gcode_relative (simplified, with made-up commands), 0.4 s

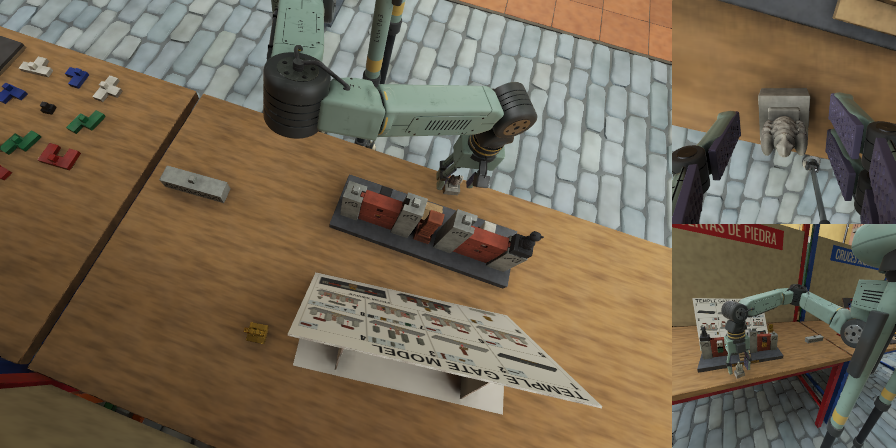R 410 435 43, 0 0 -100, 25 -97 0, 60. Base. Camera 891 274 761, -36 -8 -93, -34 94 5

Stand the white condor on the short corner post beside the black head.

G91 G1 X-0.5 Y-0.6 Z-17.9
